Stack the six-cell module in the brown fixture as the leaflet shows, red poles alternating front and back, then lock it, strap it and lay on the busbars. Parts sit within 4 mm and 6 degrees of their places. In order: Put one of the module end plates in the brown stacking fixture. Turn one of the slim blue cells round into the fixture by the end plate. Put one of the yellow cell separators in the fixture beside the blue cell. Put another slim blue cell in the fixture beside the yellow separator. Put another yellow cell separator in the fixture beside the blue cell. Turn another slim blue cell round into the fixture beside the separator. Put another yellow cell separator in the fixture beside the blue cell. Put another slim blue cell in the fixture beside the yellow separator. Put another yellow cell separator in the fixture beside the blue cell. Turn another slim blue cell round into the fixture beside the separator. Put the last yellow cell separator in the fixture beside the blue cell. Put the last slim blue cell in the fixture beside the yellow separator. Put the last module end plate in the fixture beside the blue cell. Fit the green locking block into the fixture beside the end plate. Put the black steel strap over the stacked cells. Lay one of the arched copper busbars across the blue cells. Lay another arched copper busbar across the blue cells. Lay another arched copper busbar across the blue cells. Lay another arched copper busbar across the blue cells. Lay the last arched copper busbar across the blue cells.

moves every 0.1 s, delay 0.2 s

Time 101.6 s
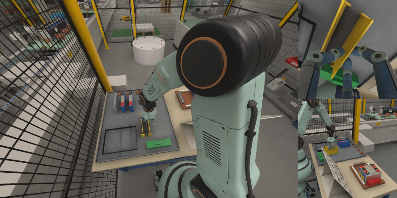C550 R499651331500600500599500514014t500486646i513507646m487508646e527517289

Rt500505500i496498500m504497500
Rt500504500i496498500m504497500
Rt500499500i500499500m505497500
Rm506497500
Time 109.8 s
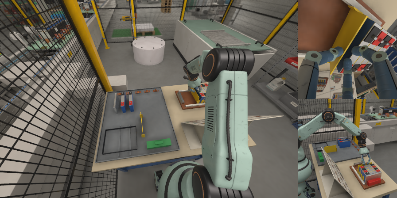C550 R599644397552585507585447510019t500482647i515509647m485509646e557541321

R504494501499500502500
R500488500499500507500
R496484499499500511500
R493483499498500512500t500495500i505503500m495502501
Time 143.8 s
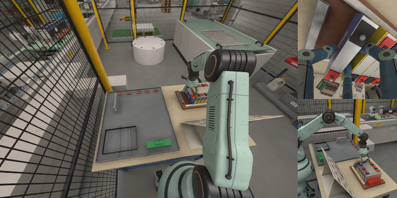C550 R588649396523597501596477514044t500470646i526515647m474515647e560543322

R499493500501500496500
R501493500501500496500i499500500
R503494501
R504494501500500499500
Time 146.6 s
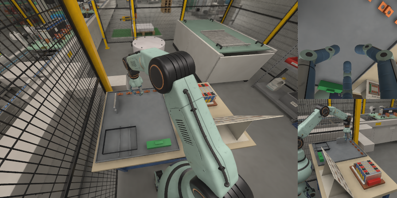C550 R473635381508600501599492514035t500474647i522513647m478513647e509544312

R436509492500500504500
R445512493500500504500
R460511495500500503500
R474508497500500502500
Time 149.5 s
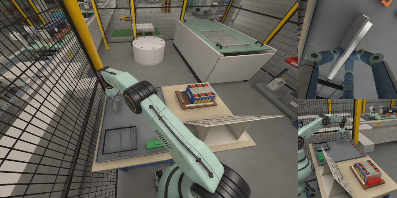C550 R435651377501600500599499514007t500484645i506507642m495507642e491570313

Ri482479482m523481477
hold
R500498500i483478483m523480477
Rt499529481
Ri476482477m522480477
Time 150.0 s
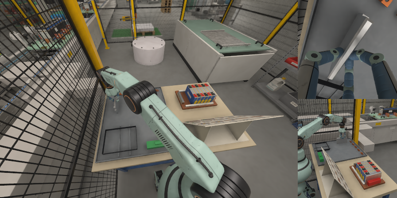C550 R435651377501600500599499514007t500483646i506507642m495507641e491570313

R500498499
hold
R500497500i475482477m523482478
R500490500
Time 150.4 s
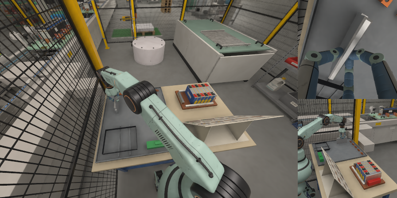C550 R435651376501600500599499514007t500483646i506507642m495507642e491570313

R502481500
R508469501
R518461502500500499500
R535461505500500498500
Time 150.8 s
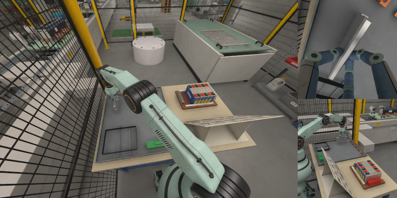C550 R435647377501600500599499514007t500483645i506507642m496507642e491568313

R551469507499500497500
R561482508499500497500
R564493508499500497500
R565497508499500496500
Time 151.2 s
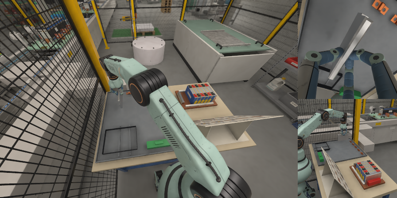C550 R452632379503600500599497514007t500483645i506507642m496507642e504549311

R565498509499500496500
R565498509499500496500
R566499509499500496500
R565498509500500496500
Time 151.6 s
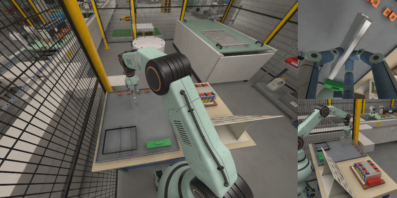C550 R481631383508600499599492514007t500483645i506507642m496507642e517539312

R565498509500500496500
R566498509499500496500
R565499508499500496500
R564498509500500496500
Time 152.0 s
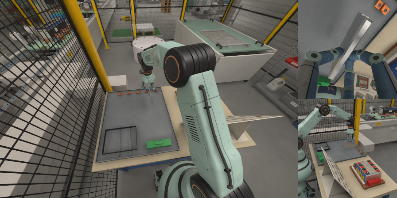C550 R510631386513599498598487514007t500483645i506507642m496507642e529534312

R564498509500500496500
R565499508499500496500
R564500509499500496500
R565503509500500496500
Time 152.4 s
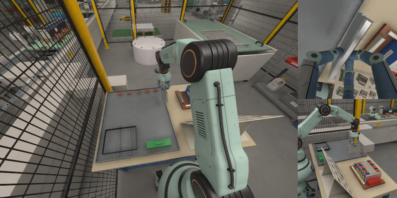C550 R538631390518598497597483514007t500483645i506507642m496507642e540533314

R563508509500500496500
R558514508500500496500
R550518507500500497500
R536515505500500498500
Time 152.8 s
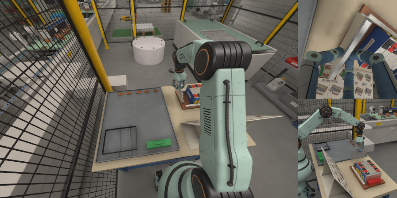C550 R566634394523597496596478514007t500483645i506507642m496507642e551537318

R522510503500499498500
R509504501
R501500500500500499500
hold
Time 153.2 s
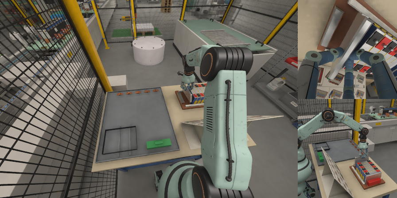C550 R580640395525597496596476515007t500483645i506507642m496507642e556541321

hold
hold
hold
R499499500
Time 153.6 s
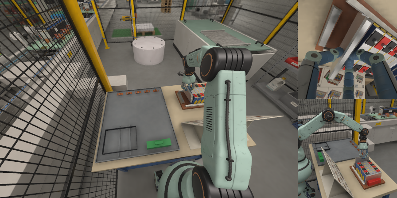C550 R580640395526597496596475515007t500483645i506507642m496507642e556541321

hold
hold
R500499500
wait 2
R501501499500502500500
R501504499501503500500
R501506499
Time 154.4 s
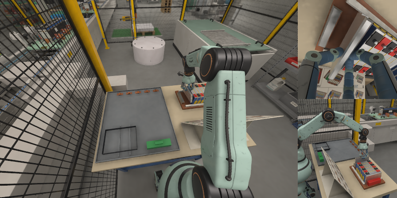C550 R580641395526597496596475514007t500483645i506507642m496507642e556541321

R500506500
R500506501
R499506502
R500505501
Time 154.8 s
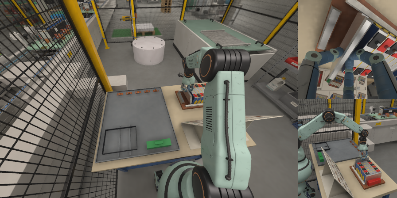C550 R581644396526597496596475512007t500483645i506507642m496507642e556543322

R500504499501500500500
R501503496504500500500
R503502495506500500500
R504500496504500501500
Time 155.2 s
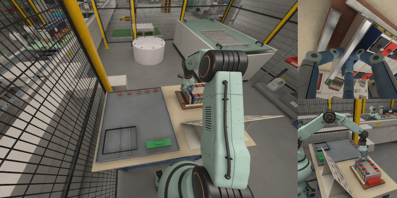C550 R581647395526597497596475512007t500483645i506507642m496507642e556543322

R504499498502500501500
R503499499
R502500500
R501501500
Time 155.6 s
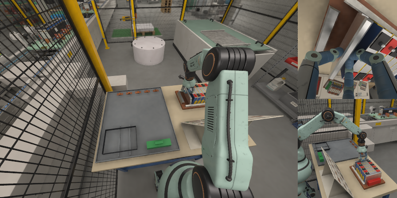C550 R582648394525597503596475510007t500483645i506507642m496507642e557540320

R500503500t500523487i480486484m518486484
Rt500508496i493495495m507495495
Rt500499500i501500500m499500500
Rt500497500i503501500m498501500
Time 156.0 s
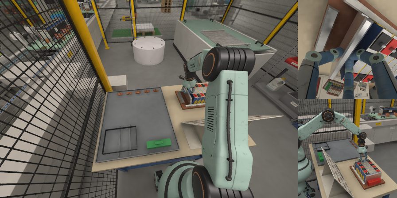C550 R582648395525597503596475510008t500483646i506507642m495508642e557541321

Rt500495500i504502500m496502500
Rt500494500i508503502m491503502
Rt500494500i509503503m489503503
Rt500497501i510503504m490502504
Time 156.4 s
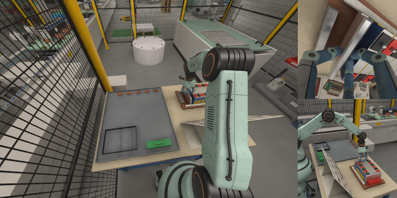C550 R582649394525597502596475511017t500477646i510509643m491510642e557541321

Rt500498501i510503504m493501503
Ri509503503m496501502
Ri507503502m497501501
Rt500501499i506504501
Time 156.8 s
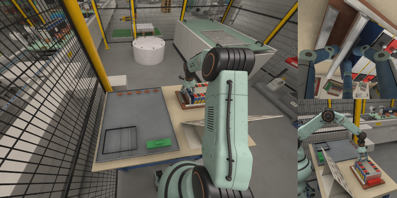C550 R582648395525597503596475511032t500473647i520510646m481511646e557541321

hold
R501500501500500499500t500502499i504504501
R500497500501500493500t500502500
R499493500502501487500i503505501
R499492500502501485500
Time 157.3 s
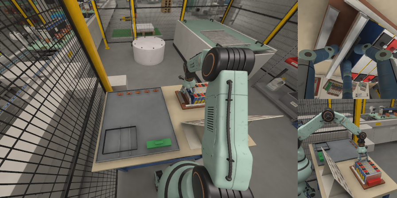C550 R582648394527596503596473511034t500473646i522510646m480512647e556540320

R500492500502500484500i500504501
R502493501502500485500
R505495501502500488500i499503501
R507498501501500492500i497498499
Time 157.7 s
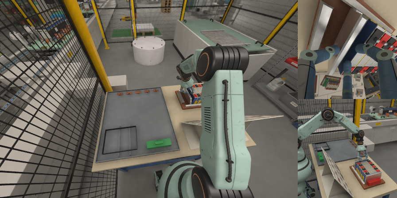C550 R583645395548588506587452509035t500475647i524514647m479512647e550540320

R507498501i497497499
R504494500499500502500t500501500
R500488500499500507500
R496484499499500511500
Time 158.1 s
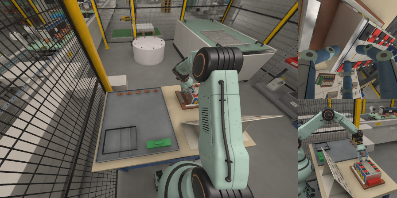C550 R586643395555583507583444509034t500475647i522513647m479512647e550540320

R494484498498499512500t500494500i505502500m495503500
R492489495495493508500t500482500i515508500m484509500
R490494490492485504500t500471500i525514500m475514500
R484497481487471502500t500465500i532518500m468518500
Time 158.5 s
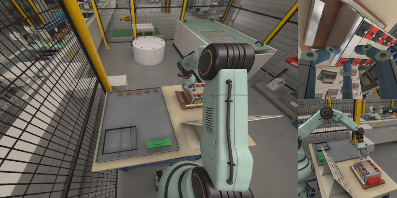C550 R583637394542590505590457512038t500473647i523514647m477513647e552535316

R479496472483459502500t500462499i534520499m466520499
R475496467481453502500t500470500i528516499m473516500
R473498466480450502500t500481499m482510499
R473502467480449502500t500493500
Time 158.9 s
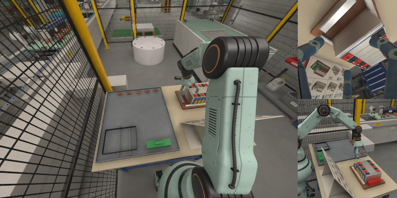C550 R576635385537593505573468560121t500430647i559534648m441534648e550527308

R473504467481449503500
R474505466482448503500t500499500
R473505465483448503500t500500499
R473506466484448503500
